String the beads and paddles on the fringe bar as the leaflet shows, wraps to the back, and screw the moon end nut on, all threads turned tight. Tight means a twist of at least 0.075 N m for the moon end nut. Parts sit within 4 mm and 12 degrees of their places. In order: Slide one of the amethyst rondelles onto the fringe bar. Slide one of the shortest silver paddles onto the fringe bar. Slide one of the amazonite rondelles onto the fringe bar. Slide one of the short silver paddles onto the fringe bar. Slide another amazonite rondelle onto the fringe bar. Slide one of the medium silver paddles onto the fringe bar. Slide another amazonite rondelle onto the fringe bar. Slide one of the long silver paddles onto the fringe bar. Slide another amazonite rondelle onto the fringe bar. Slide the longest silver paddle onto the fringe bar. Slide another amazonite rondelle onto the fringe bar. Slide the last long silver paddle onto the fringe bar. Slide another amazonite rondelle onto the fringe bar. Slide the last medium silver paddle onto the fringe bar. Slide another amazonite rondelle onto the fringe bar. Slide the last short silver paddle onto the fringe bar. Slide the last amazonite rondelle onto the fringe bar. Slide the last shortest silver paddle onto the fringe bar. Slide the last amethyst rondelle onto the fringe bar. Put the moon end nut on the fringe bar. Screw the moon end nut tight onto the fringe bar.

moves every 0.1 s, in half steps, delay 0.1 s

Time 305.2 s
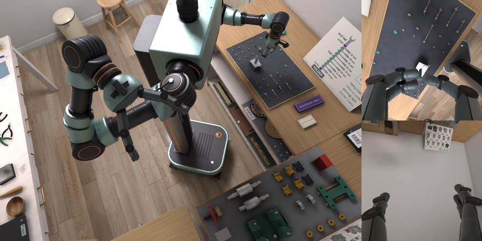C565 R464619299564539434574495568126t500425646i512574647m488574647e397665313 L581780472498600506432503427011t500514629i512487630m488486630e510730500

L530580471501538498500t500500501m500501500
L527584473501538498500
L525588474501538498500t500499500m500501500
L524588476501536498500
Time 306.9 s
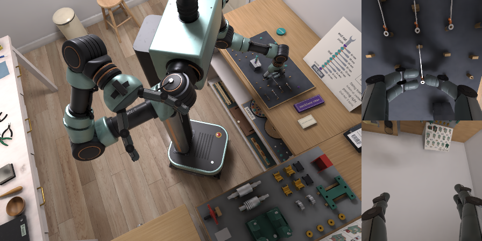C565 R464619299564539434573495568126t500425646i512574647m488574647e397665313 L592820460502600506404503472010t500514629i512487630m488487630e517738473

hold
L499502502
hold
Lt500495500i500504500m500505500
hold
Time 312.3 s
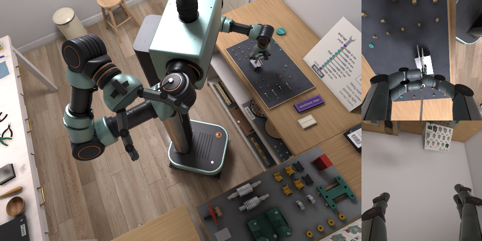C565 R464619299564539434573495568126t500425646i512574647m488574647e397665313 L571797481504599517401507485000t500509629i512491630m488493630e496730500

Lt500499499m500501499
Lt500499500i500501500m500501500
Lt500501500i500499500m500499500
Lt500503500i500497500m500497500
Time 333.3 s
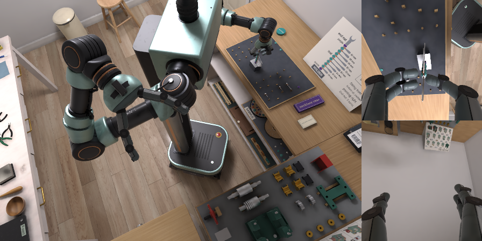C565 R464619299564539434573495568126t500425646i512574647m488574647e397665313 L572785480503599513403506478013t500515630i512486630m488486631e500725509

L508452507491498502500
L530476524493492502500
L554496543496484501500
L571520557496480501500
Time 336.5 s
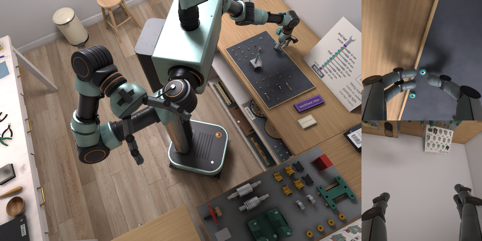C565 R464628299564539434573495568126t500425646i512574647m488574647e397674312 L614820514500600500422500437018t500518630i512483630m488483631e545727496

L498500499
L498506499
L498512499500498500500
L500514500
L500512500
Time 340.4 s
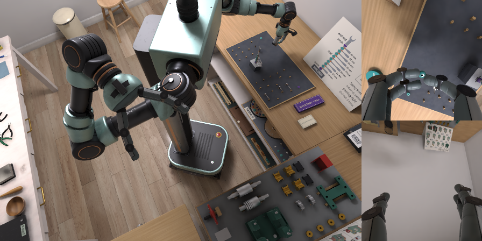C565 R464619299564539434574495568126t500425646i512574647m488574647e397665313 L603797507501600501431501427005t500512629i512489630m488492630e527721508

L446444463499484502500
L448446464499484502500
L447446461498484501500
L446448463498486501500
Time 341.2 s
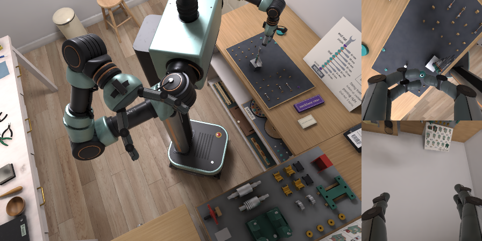C565 R464619299564539434574495568126t500425646i512574647m488574647e397665313 L579777491501600501449501414005t500512629i512489630m488492630e512704528

L448488464499488502500
L464498474499492502500
L479502485
L492504493500498500500
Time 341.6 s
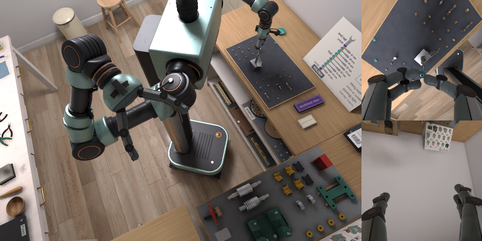C565 R464619299564539434573495568126t500425646i512574647m488574647e397665313 L569775484500600500456500410005t500512629i512489630m488492630e509698532

hold
hold
hold
hold
L501508498
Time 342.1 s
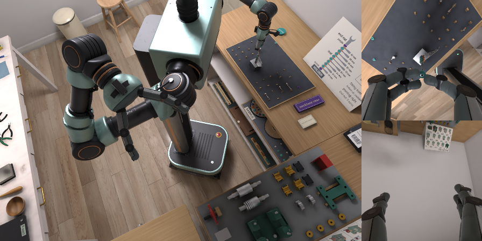C565 R464619299564539434573495568126t500425646i512574647m488574647e397665313 L569775484500600500457500410005t500512629i512489630m488492630e508699532

L501516498
L501520498
L500524500
L500540500
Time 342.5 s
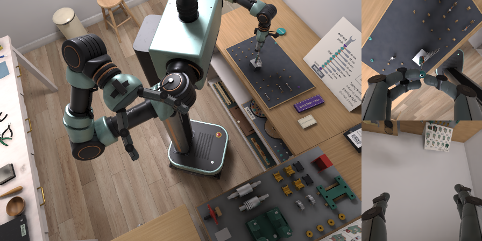C565 R464619299564539434573495568126t500425646i512574647m488574647e397665313 L569779483500600500457500410005t500512629i512489630m488492630e506704529

L498552499
L498550499
L500536500
L502520501
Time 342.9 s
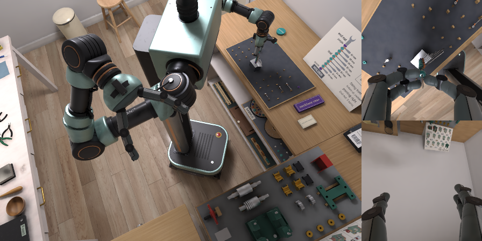C565 R464619299564539434573495568126t500425646i512574647m488574647e397665313 L568787484500600500457500410005t500512629i512489630m488492630e501713522

L500508500
L500502500
hold
hold
Lt500499500i500501500
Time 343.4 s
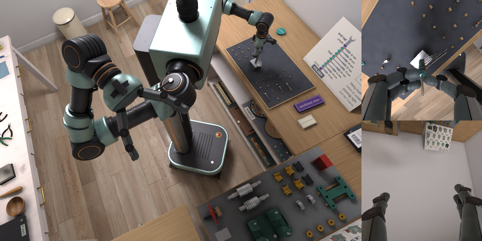C565 R464619299564539434573495568126t500425646i512574647m488574647e397665313 L569790484500600500457500410005t500512629i512489630m488492630e500716519

Lt500499500i500501500
Lt500502500i500498500m500498500
Lt500503500i500497500m500497500
Lt500505500i500496500m500495500
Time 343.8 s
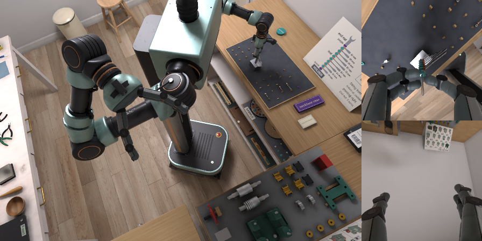C565 R464619299564539434573495568126t500425646i512574647m488574647e397665313 L569790484500600500457500410006t500513629i512488631m488492630e500716519

Li500496500m500492500
Lt500503500
hold
hold
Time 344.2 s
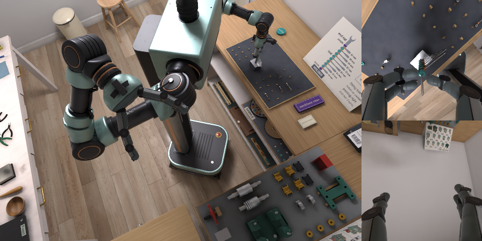C565 R464619299564539434573495568126t500425646i512574647m488574647e397665313 L569790484500600500457500410016t500517629i512484631m488485630e500716519

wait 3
L502478501
L502454501
L500432500
L501426496t500496500i500504500m500504500
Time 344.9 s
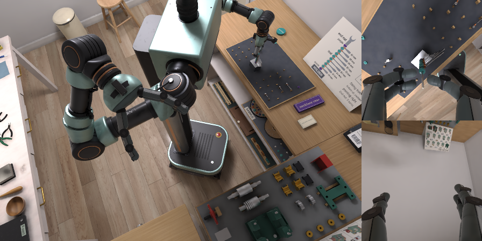C565 R464619299564539434573495568126t500425646i512574647m488574647e397665313 L569787484500600500457500410018t500518629i512483631m488483630e502712523

L510440488499504502500t500497499i500501499m500501500
L520464481499508502500t500497500i500503500m500502500
L536490469500514500500t500499500i500501500
L548506460502520501500t500499500i500501500
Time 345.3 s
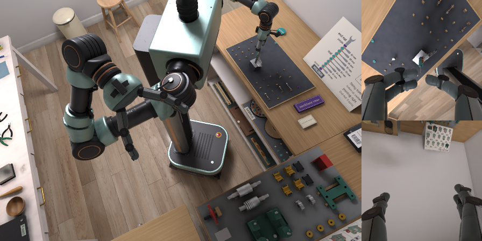C565 R464619299564539434573495568126t500425646i512574647m488574647e397665313 L571774482500600500454500411013t500515629i512485630m488485630e508704529

L552516451502524501500t500501500
L560532445502530501500t500499500i500501500m500501500
L568550441504534501500t500500499m500500501
L568562439504536501500t500499500m500501500
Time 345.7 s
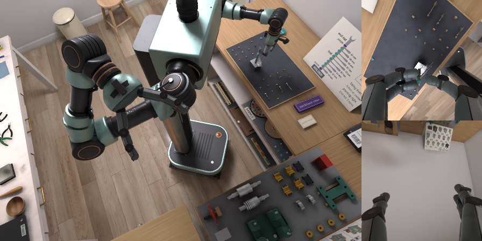C565 R464619299564539434573495568126t500425646i512574647m488574647e397665313 L581778472500600501440501420012t500515629i512486630m488486630e510726506

L566566441504536499500t500499500i500501500
L563570442502536499500t500500501m500501500
L562570446502536499500
L562574446502536499500
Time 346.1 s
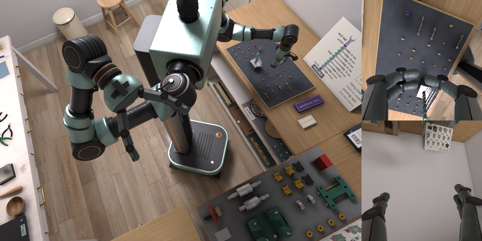C565 R464619299564539434574495568126t500425646i512574647m488574647e397665313 L594789461499600503423501436010t500514629i512487630m488486630e519736479

L562576448503536497500
L556578452503534497500i500499500
L547574462503530497500
L533562474501522496500
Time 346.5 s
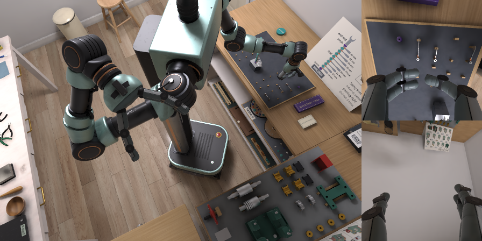C565 R464619299564539434573495568126t500425646i512574647m488574647e397665313 L608807448500600505408502461010t500514630i512487630m488487630e532734463

L516542488501512496500
L504522499501506498500
L499510502
L499504504
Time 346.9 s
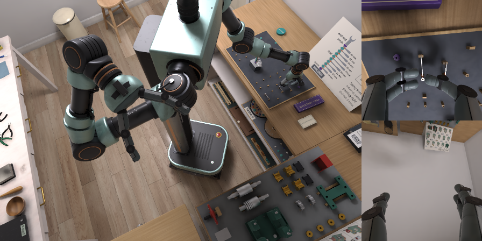C565 R465619299564539434573495568126t500425646i512574647m488574647e397665313 L613817444501600506404503472010t500514630i512487630m488487630e539730457

hold
hold
hold
L499508502
L499516502
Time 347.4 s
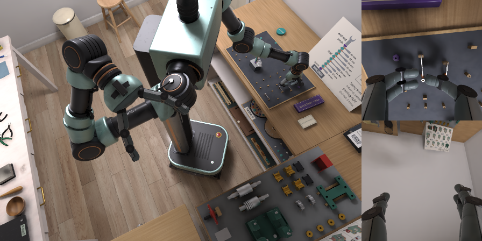C565 R464619299564539434573495568126t500425646i512574647m488574647e397665313 L613817444502600506404503472010t500514630i512487630m488487630e539730457

L499518502
L499514502
L498508501
hold
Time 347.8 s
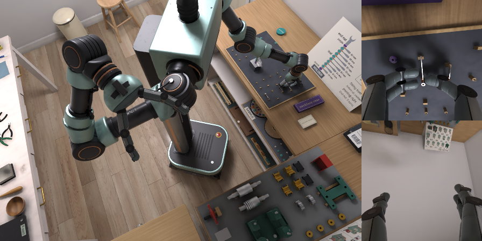C565 R464619299564539434573495568126t500425646i512574647m488574647e397665313 L613821444502600506404503472010t500514630i512487630m488487630e541729457

hold
Lt500496500i500504500m500504500
Lt500495500i500505500m500505500
Lt500495500m500505500
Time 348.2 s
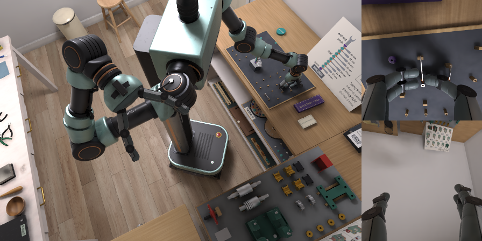C565 R464619299564539434573495568126t500425646i512574647m488574647e397665313 L612821444502600506404503472007t500512630i512488630m488488631e541729456

Lt500496500i500505500m500505500
Lt500496500i500505500m500505500
Lt500500499i500500499m500501499
Lt500499497i500501498m500501498
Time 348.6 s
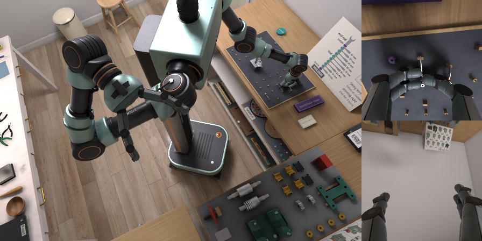C565 R464619299564539434573495568126t500425646i512574647m488574647e397665313 L613821444502600506404503472000t500509631i512492631m488493631e541729456

Lt500498497m500502498
Lt500497498i500502499
hold
hold
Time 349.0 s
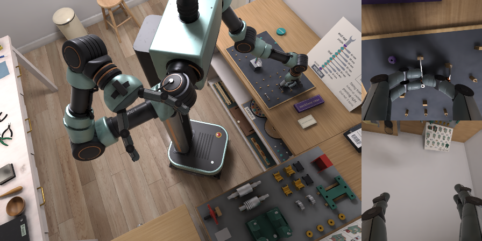C565 R464619299564539434573495568126t500425646i512574647m488574647e397665313 L612821444502600506404503472000t500509629i512492630m488492630e541729456

L499484502
L496464505
L483444516
L469428528501502498500
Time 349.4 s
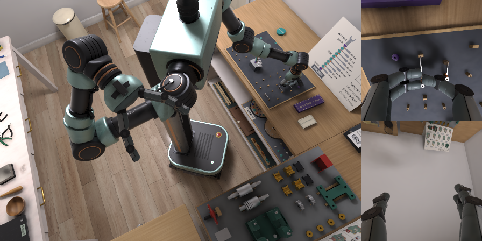C565 R464619299564539434573495568126t500425646i512574647m488574647e397665313 L612818445502600506404503472000t500509629i512492630m488492630e539730457

L455422539
L444420548
L438422552500502500500
L438424554
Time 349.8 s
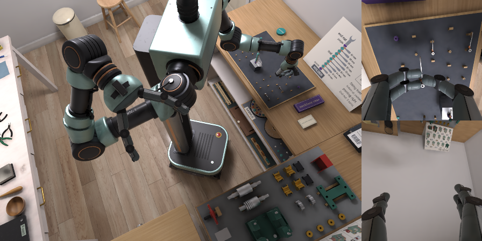C565 R464619299564539434574495568126t500425646i512574647m488574647e397665313 L603801453503600506404505473000t500509629i512492630m488492630e525736467

L438424554500502500500
L440428553
L437430558502502501500
L434438559
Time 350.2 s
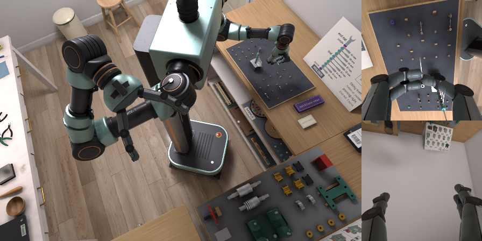C565 R464619299564539434574495568126t500425646i512574647m488574647e397665313 L591787463504600506404506474000t500509629i512492630m488492630e514736483

L431448563500502500500
L429462562500502500500
L441480549
L459496533
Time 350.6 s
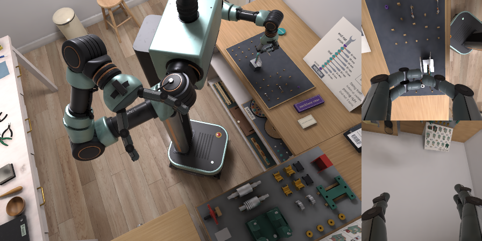C565 R464619299564539434573495568126t500425646i512574647m488574647e397665313 L576776476506600507403507476000t500509629i512492630m488492630e505724510

L480504517
L494504507
hold
hold
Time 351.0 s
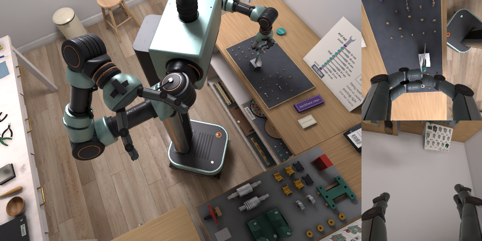C565 R464619299564539434573495568126t500425646i512574647m488574647e397665313 L572776480505600507403507476000t500509629i512492630m488492630e503715520

L500500500
hold
hold
hold
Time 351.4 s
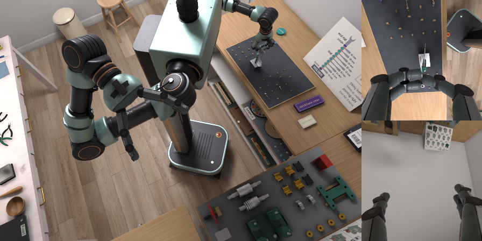C565 R464619299564539434573495568126t500425646i512574647m488574647e397665313 L572776480505600507403506476000t500509629i512492630m488492630e503715520

L500508500
L500516500
L500518500
L502520501502502499500
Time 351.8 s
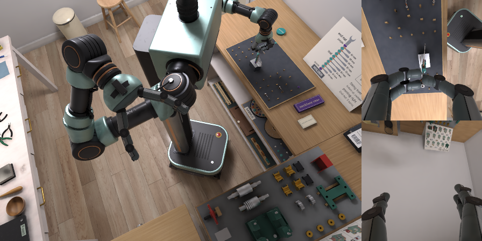C565 R464619299564539434573495568126t500425646i512574647m488574647e397665313 L572778480505600507403506476000t500509629i512492630m488492630e503716519

L502534501508504500500
L499548502514506502500
L498546499513504504500
L498534499510504503500t500498500i500503499m500503499
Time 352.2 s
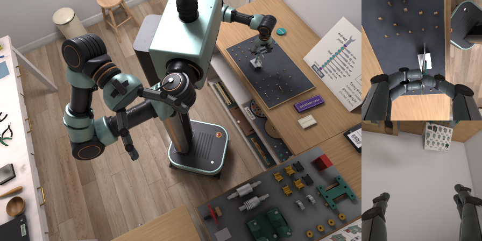C565 R464619299564539434574495568126t500425646i512574647m488574647e397665313 L571786480504599513402507479000t500509629i512492630m488492630e499723510

L500518500506502500500
L500508500
hold
hold
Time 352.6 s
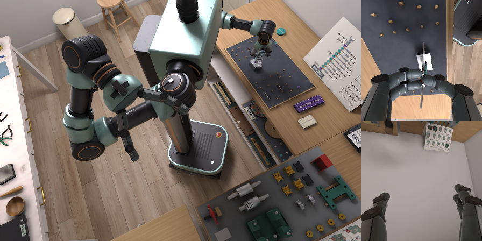C565 R464619299564539434573495568126t500425646i512574647m488574647e397665313 L571790480504599516402507480000t500509630i512493630m488493630e497728504

hold
hold
Lt500498499i500502499m500502499
Lt500499500i500501500m500501500
Lt500501500i500499500m500499500
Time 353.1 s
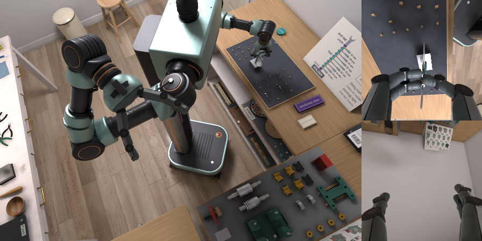C565 R464619299564539434573495568126t500425646i512574647m488574647e397665313 L571790480504599516402507480000t500509630i512493630m488493630e497728503

Lt500502500i500498500m500498500
Lt500504500i500496500m500496500
Lt500505500i500495500m500495500
Li500495500m500495500
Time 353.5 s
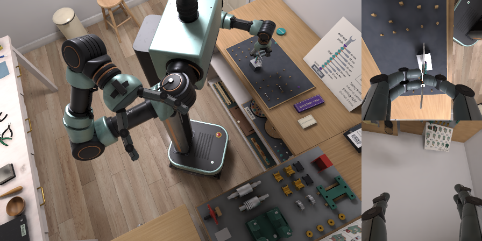C565 R464619299564539434573495568126t500425646i512574647m488574647e397665313 L571790480504599516402507480004t500511630i512491630m488491631e497728503

hold
Lt500501499
hold
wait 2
L500478500498500501500
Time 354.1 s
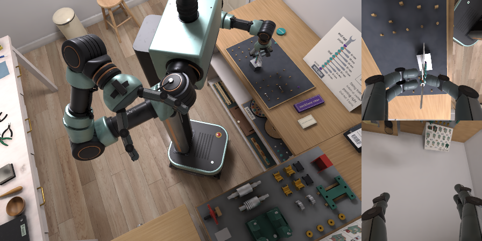C565 R464619299564539434573495568126t500425646i512574647m488574647e397665313 L571790480504599516402507480013t500515629i512486630m488486631e497728503

L500456500493500502500
L502436501489502503500
L502430501487500502500t500503500i500497500m500497500
L508442509489498503500
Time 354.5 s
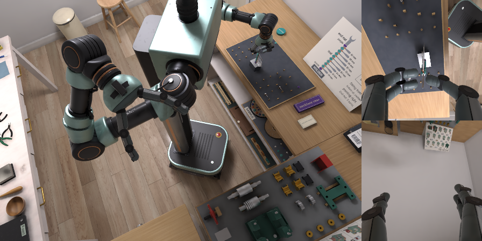C565 R464619299564539434573495568126t500425646i512574647m488574647e397665313 L572782480503599512402506480013t500515629i512486630m488486631e500723511

L516466522493496504500
L534490546495490503500
L551508567496484501500
L560524579496480499500
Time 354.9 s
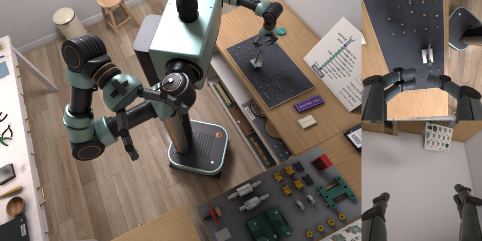C565 R464619299564539434573495568126t500425646i512574647m488574647e397665313 L576774487501600506403502475018t500518629i512483630m488483631e509709525

L563536584496480499500
L559546581498480499500
L556552577498482499500
L555556575498482499500
